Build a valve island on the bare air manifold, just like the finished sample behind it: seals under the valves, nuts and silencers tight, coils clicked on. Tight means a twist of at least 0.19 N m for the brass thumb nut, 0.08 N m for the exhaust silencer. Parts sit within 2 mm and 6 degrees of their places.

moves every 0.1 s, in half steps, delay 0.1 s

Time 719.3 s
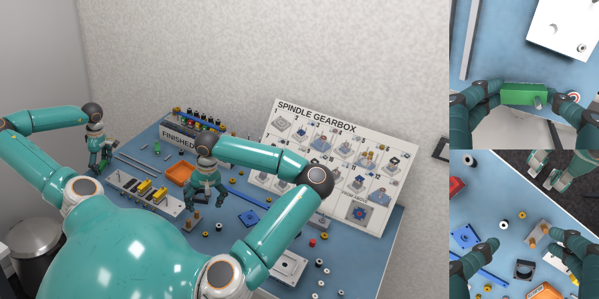C539 R495724457500600500401500486064t500459645i512540647m488540646e563666426 L397751527500600500476500403052t500535645i512465647m488465647e344679476

L500450500t500489498m500510499
L506430496500488500500m500509499
L513426490500468500500e500504500
L519438484500448500500e502504505
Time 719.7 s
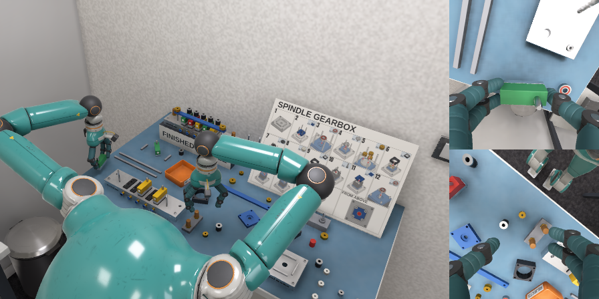C539 R495724457500600500401500486064t500459645i512540647m488540646e563666426 L397742527500600500479500402051t500534645i512466646m488466646e344679475

L525454482500434500500e503502508
L528470479498428499500
L530478478498424499500
L530480478497422501500
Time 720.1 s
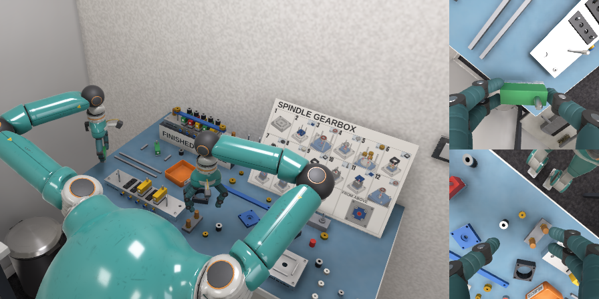C539 R495724457500600500401500486064t500459645i512540647m488540646e563666426 L402731523500600500524500403051t500534645i512466646m488466647e344679476

L528480479497424501500
L528480479500424500500
L529482477500422500500
L530484478500422500500
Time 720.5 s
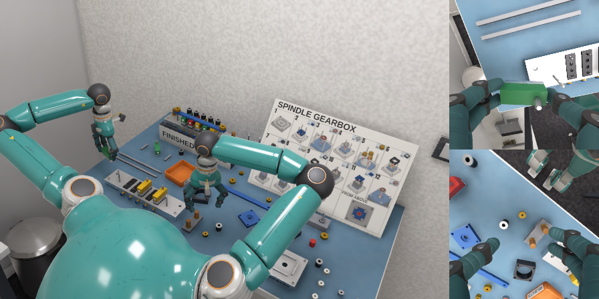C539 R495724457500600500401500486064t500459645i512540647m488540646e563666426 L409726518500600500577500437051t500534645i512466646m488466647e347678479

L530486480498424499500
L528490479498424499500
L528494479500424500500
L528498479500424500500
